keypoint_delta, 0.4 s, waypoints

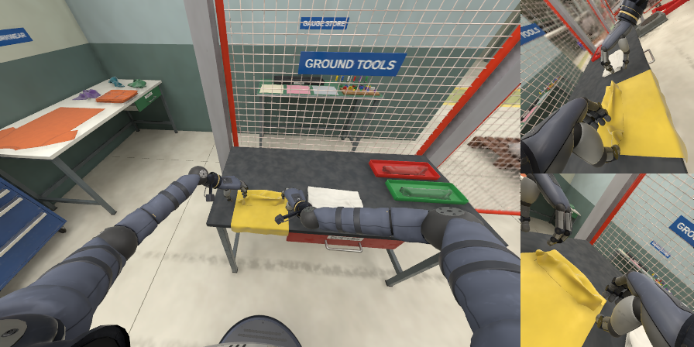R 116 645 462, -8 93 37, -20 -38 90, 31, tips 15 24 124, 21 69 125, 4 70 126, -13 70 122, -28 72 109. L -104 644 488, 13 99 6, -93 14 -35, 45, tips 15 -17 124, 21 -77 125, 4 -77 125, -13 -77 122, -28 -79 109. Base. Head 5 45. Camera 1579, 0 71 71, 100 0 0

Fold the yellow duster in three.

R474502533499504489484492511t500493500i500507500m500507500r500507500l500507500 L510505508522502510507489533t500500500m500500500r500500500l500500500
